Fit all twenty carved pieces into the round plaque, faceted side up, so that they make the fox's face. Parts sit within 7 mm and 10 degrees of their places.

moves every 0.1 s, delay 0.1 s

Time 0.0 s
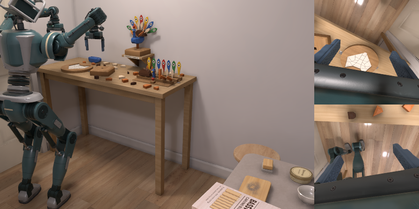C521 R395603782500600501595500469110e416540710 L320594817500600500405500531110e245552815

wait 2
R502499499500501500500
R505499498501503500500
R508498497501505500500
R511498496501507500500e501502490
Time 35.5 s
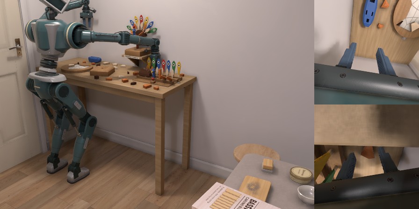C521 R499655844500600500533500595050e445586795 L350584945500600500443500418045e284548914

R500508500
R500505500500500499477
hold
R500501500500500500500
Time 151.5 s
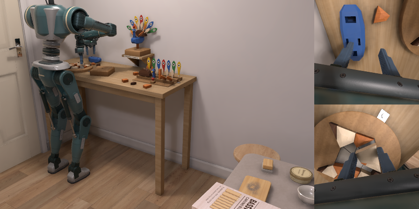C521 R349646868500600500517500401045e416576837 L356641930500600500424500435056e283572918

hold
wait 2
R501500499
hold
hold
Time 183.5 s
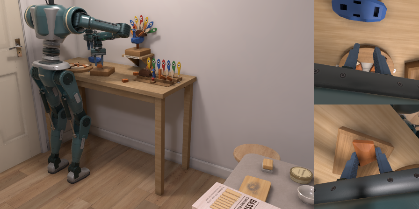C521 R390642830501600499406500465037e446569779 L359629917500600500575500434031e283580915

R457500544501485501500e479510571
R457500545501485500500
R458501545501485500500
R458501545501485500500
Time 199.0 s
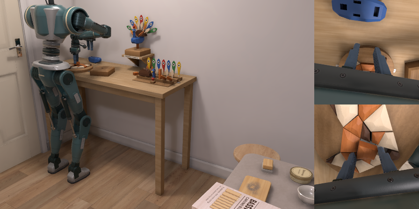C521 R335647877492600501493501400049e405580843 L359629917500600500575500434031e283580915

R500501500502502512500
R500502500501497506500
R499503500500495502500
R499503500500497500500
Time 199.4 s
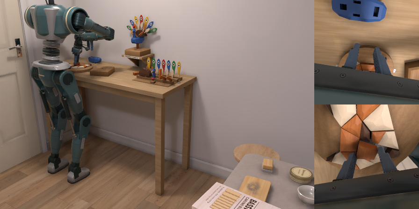C521 R335648876479598504493502400049e411583838 L359629917500600500575500434031e283580915

R500501500500502500500
R501500501500509500500
R500501501500510500500
hold
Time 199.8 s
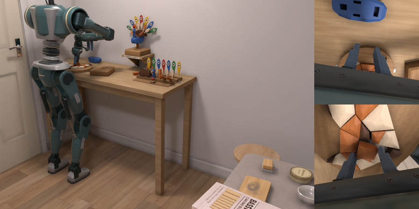C521 R335648877479598505487502401049e411583837 L359629917500600500575500434031e283580915

R500501499500498500500
R500501499500492500500
R500501500500491500500
hold
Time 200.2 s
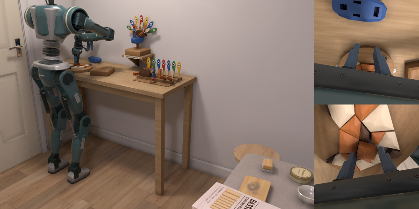C521 R335649876479598504492502400049e411584837 L359629917500600500575500434031e283580915

R500501500500500500500
R500501500500504500500
R500502500500505500500
R500504500
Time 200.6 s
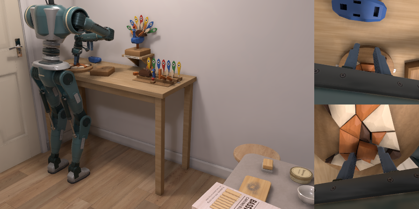C521 R335649877479598504491502400049e411584837 L359629917500600500575500434031e283580915

R500505500
R500503500500501499500
hold
hold
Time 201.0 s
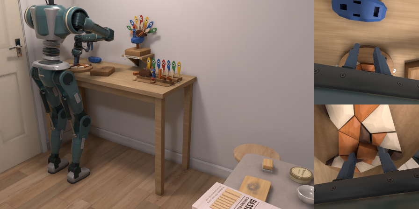C521 R335651877480598505489502401049e411585837 L359629917500600500575500434031e283580915

hold
R500500500500500501508
hold
hold
hold
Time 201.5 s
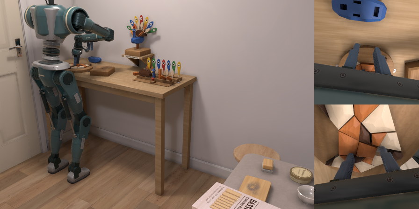C521 R335651877479598505488502401057e411585837 L359629917500600500575500434031e283580915

R500499500
R500496500
R502493499499500498489
R504492499499500494500
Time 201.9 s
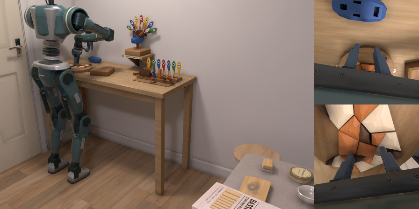C521 R335650877479598505488502401057e411584837 L359629917500600500575500434031e283580915

R515491495498497489500
R533491488497493485500
R548493482497490486500
R556495478499488492500
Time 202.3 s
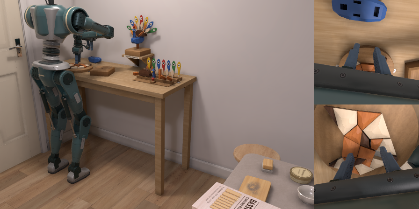C521 R342646874493600501493501400057e412579839 L359629917500600500575500434031e283580915

R559497476499486498500
R560498476499486500500
R559499476500486500500
R559500476500486500500
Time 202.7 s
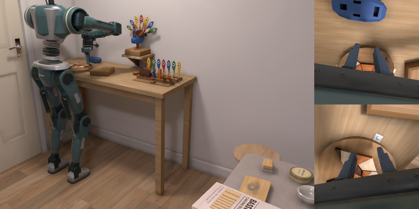C521 R366645864500600500512500401046e429572827 L359629917500600500575500434031e283580915

R559500477500487500500
R559500476499487500500
R559500477499486500500
R559501477500486500500
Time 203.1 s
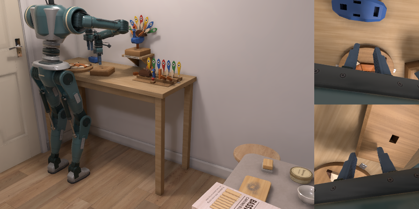C521 R391644854500600500531500405046e443566805 L359629917500600500575500434031e283580915

R559501477500487500500
R559502476500488500500e507488451
R559503477500491499500e503490457
R559503477500494499500e500492461
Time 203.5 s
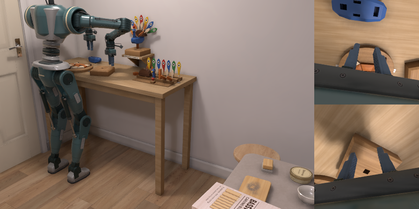C521 R416645844499600500549500413046e448561782 L359629917500600500575500434031e283581915

R559504477
R559506477
R553508479500500500500
R545510483500500502500
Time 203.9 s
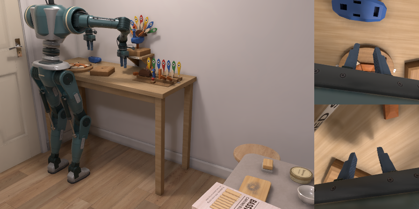C521 R441647834500600500553500415046e447558767 L359629917500600500575500434031e283580915

R533510488
R520511492500500499500
R509508496500500497500
R503504499
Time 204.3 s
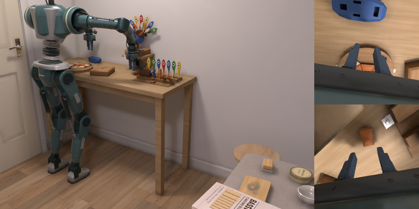C521 R456651828498600500553501415046e446559763 L359629917500600500575500434031e283580915

hold
hold
hold
R500503499
R501507498500499500500
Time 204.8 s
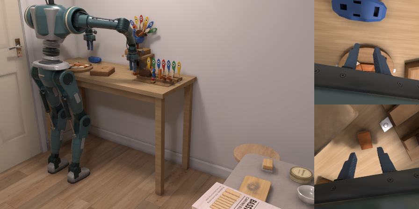C521 R457652828500600500553500415046e446559763 L359629917500600500575500434031e283580915

R501509498
R501508500
R501506500
R500504500
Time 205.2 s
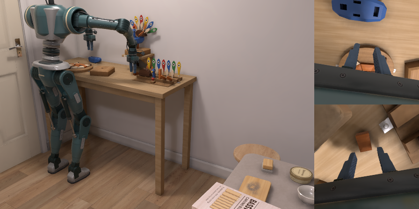C521 R457655827500600500554500416046e446560764 L359629917500600500575500434031e283580915

hold
R500501500500500500477
hold
hold
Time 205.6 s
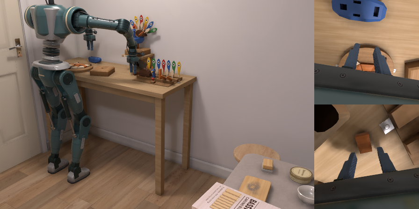C521 R457656827500600500554500416043e446561765 L359629917500600500575500434031e283580915

hold
hold
hold
R500498500
R500492500
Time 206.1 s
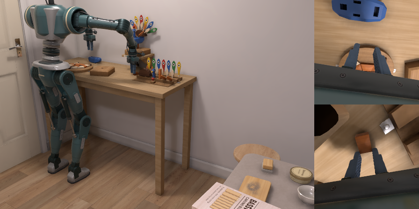C521 R457656827500600500554500416025e446561765 L359629917500600500575500434031e283580915

R497484501500502500500
R485477505500509500500
R472473510500518500500e500491497
R459476515500526500500e502491507
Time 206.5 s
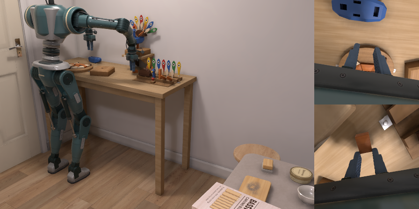C521 R455650828500600500549500413025e446559763 L359629917500600500575500434031e283580915

R450481518500532500500e503495514
R445486519499535500500e503502520
R444489520499536500500e503504528
R442492520500537500500e503503533
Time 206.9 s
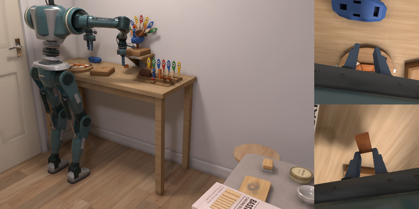C521 R435642835501600500509500400025e447557767 L359629917500600500575500434031e283581915

R442494521500537500500
R443495520500537501500
R443497520500538500500
R444498520500537500500
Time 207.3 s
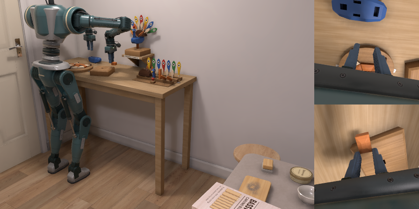C521 R411639844500600499457500410025e448560784 L359629917500600500575500434031e283580915

R443498520500537500500e486513553
R443499520500537500500e481513554
R443499521500538500500
R443500521500537500500
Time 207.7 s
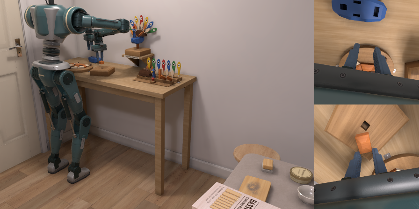C521 R387638853500600499417500444025e442565806 L359629917500600500575500434031e283580915

R443500521501537500500
R443501520501537500500
R443502520500537500500
R444503520500536500500
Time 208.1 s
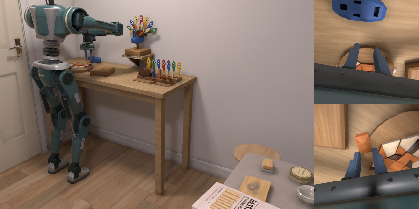C521 R363638862500600500400500494025e428574826 L359629917500600500575500434031e283580915

R446505520500535500500
R453508517501530500500
R463510513501524500500e466510517
R477511508501516500500e478507509
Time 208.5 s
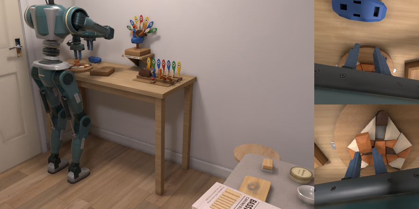C521 R340640870500600499409501542025e409582840 L359629917500600500575500434031e283580915

R489510504500508500500
R497506501
hold
R500500500
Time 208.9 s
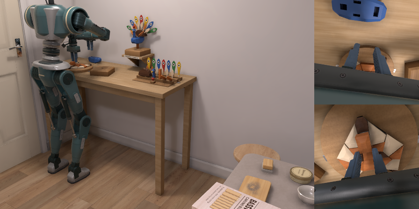C521 R334644872500600499417501556025e402585842 L359629917500600500575500434031e283580915

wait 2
R500502501
R501505502501500501500
R500506502501499501500
R500506501500497500500
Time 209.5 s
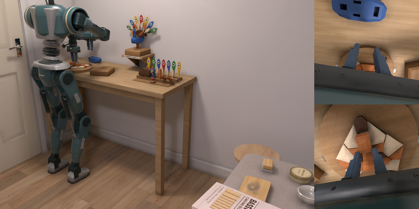C521 R334645873500600500417500555025e402585842 L359629917500600500575500434031e283580915

R499506501500496500500
R499505500500497500500
R500503500500498500500
R500501499500502500500
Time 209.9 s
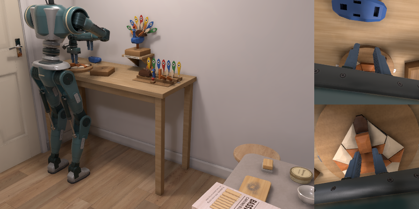C521 R333648873500600500414500552025e402586842 L359629917500600500575500434031e283580915

R501501499500509500500
R501501499500508500500
R501502500500501500500
R500503500500497500500
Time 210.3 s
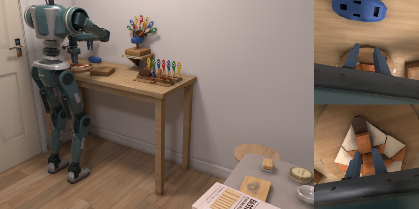C521 R334648873500600500418499558025e402587841 L359629917500600500575500434031e283580915

R500500500500500500500
R500499500500500500500
hold
hold
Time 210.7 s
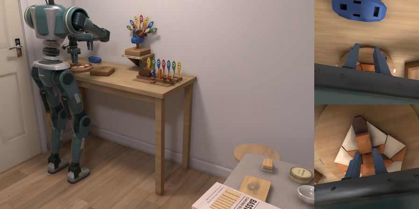C521 R334648873500600500418499557025e402587841 L359629917500600500575500434031e283580915

hold
hold
R500494500500499500500
R500489500
R500491500
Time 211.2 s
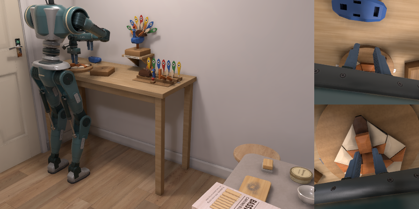C521 R334647873500600500417499556025e402586841 L359629917500600500575500434031e283580915

hold
hold
hold
R500501501499500499500
R501502501499500497500
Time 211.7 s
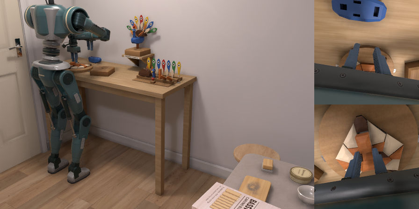C521 R334645873500600500417499556025e402585842 L359629917500600500575500434031e283580915

R500503501499498497500
R499503501499495498500
R500503500500495499500
R500502500
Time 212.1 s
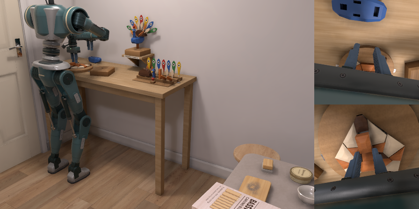C521 R334646873503600499415503553025e400585843 L359629917500600500575500434031e283580915

R501501500500502500500
R501501499500508500500
R502501499500510500500
R501501499
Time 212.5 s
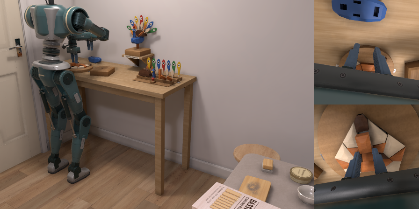C521 R334647873503600499417503555025e400585843 L359629917500600500575500434031e283580915

R500501500500499500500
R498501501500492500500
R498501501500490500500
hold
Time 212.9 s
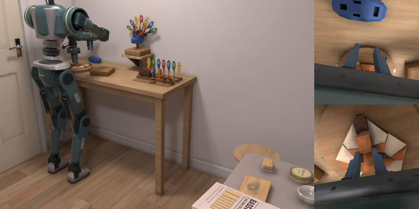C521 R334647873503600499417503555025e400585842 L359629917500600500575500434031e283580915

R500501500500501500500
R501501499500508500500
R502501499500510500500
hold
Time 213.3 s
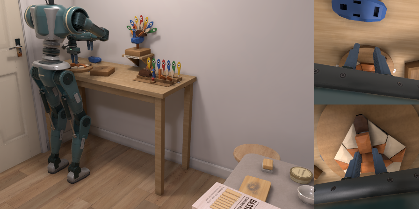C521 R334648873503600499417503555025e400586842 L359629917500600500575500434031e283580915

R500501500500498500500
R498501501500491500500
R498501501500490500500
hold
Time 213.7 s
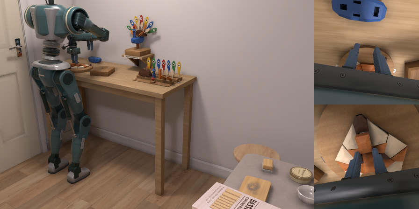C521 R334648873503600499416503555025e400586842 L359629917500600500575500434031e283580915

R500501500500502500500
R501501499500509500500
R501501499500508500500
R501501500500501500500
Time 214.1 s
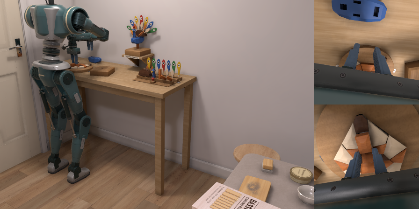C521 R334648873503600499417503556025e400586842 L359629917500600500575500434031e283580915

R500503501500497500500
R500505500
R500500500500500500500
hold
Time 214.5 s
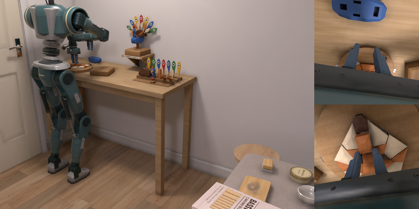C521 R334649873503600499417503555026e400586842 L359629917500600500575500434031e283580915

hold
hold
hold
hold
R500493500500499500500
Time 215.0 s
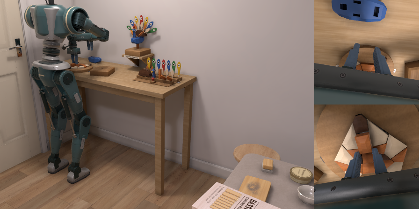C521 R334649873503600499417503556025e400586842 L359629917500600500575500434031e283580915

R500487500
R500490500
hold
R500499500
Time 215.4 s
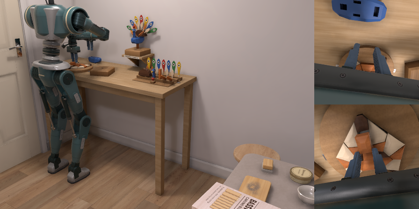C521 R334645873503600499417503555025e401585843 L359629917500600500575500434031e283580915

hold
R500500500
R501502500499501498500
R501504500498501496500
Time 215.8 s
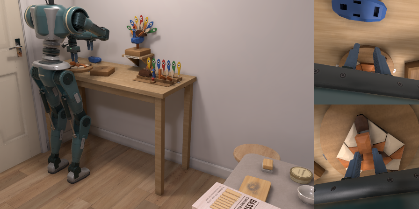C521 R334645873503600499417503555025e401584843 L359629917500600500575500434031e283580915

R500504500498498497500
R499503500499495499500
R500502500500496500500
hold
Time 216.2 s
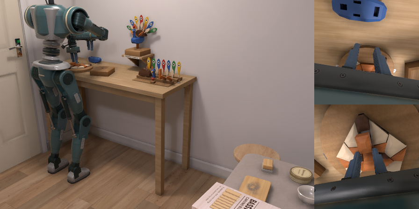C521 R334646873507600497415508553025e399584844 L359629917500600500575500434031e283580915

R501501500500505500500
R501501499500510500500
R501501499500509500500
R501501500500503500500
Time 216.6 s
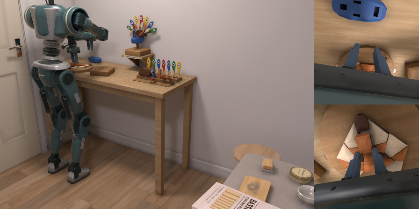C521 R334647873507600497419507558025e399585843 L359629917500600500575500434031e283580915

R499501501500495500500
R498501501500489500500
R498501501500491500500
R500501500500498500500
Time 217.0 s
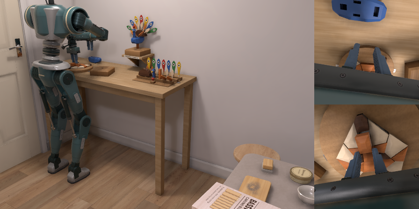C521 R334647873507600497416507554025e398585844 L359629917500600500575500434031e283580915

R501501499500506500500
R502501499500510500500
R502501499500508500500
R501501500500502500500
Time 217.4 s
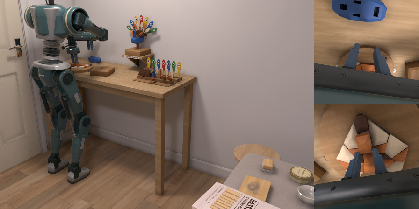C521 R334648873507600497419507558025e399585843 L359629917500600500575500434031e283580915

R499501500500495500500
R498501501500490500500
R498501501500492500500
hold
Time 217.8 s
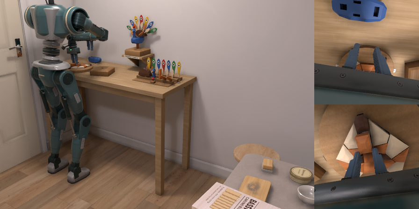C521 R334648873507600497416507554025e399585843 L359629917500600500575500434031e283580915

R501501500500505500500
R502501499500510500500
R501501499500506500500
R500501500500498500500
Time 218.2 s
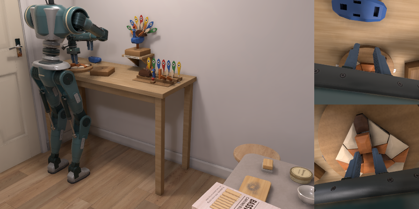C521 R334649873507600497419507558025e399586843 L359629917500600500575500434031e283580915

R499503500
R499505500
R500500500
hold
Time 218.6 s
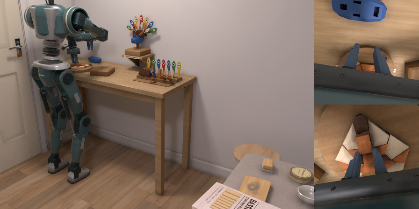C521 R334649873507600497418507556026e398586843 L359629917500600500575500434031e283580915

R501499500
hold
hold
hold
R500493499
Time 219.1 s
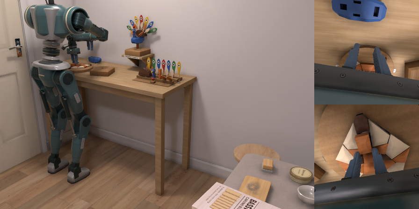C521 R334649873507600497418507556025e399586843 L359629917500600500575500434031e283580915

R500488499
R500490500
hold
hold
